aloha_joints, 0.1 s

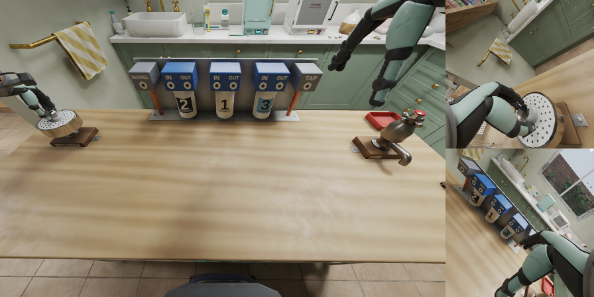R joints 128 82 -57 121 -125 125 -154, 441 -183 1126, 0 0 -100, 100 0 0, 81, tips 13 -10 103, 18 89 104, 3 90 105. L joints 71 94 -42 87 97 -87 71, 598 514 951, 0 0 -100, -86 -50 0, 36, tips 13 -15 104, 18 -64 105, 3 -63 105. Torso joints 125. Camera 234 1 1222, 64 0 -77, 0 -100 0
[1.237, 1.648, -0.727, 1.519, 1.701, -1.515, 1.242, 0.45, 0.013, -0.015, 0.104, 0.018, -0.064, 0.105, 0.003, -0.063, 0.105, 2.242, 1.431, -1.002, 2.108, -2.183, 2.178, -2.685, 1.00, 0.013, -0.010, 0.103, 0.018, 0.089, 0.104, 0.003, 0.090, 0.105, 0.125]

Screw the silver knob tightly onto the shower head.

[1.236, 1.649, -0.726, 1.519, 1.702, -1.515, 1.240, 0.33, 0.013, -0.020, 0.104, 0.018, -0.058, 0.105, 0.003, -0.058, 0.105, 2.243, 1.431, -1.002, 2.108, -2.182, 2.179, -2.685, 1.00, 0.013, -0.010, 0.103, 0.018, 0.089, 0.104, 0.003, 0.090, 0.105, 0.125]
